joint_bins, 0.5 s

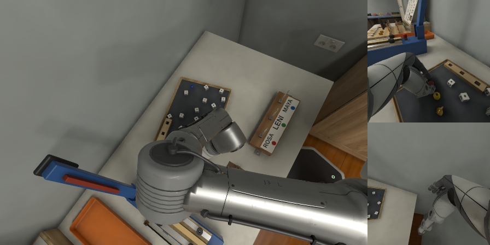R joints 108 49 -65 87 -100 92 -118, 623 -40 461, 0 0 -100, 100 0 0, 104, tips 9 -10 133, 25 112 135, 7 113 135, -11 113 131. L joints 89 62 -126 118 -134 83 21, 513 413 31, 54 8 -84, 16 -99 0, 12, tips 15 -31 134, 16 -71 136, 7 -47 80, -11 -43 71. Torso joints 707. Camera 331 442 778, 34 -12 -93, -63 -77 -13

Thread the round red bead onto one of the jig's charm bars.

128 128 128 128 128 128 128 255 128 128 128 128 128 128 128 128 128 128 128 128 125 126 128 126 126 128 130 0 129 124 128 129 134 128 128 128 128 128 128 128 128
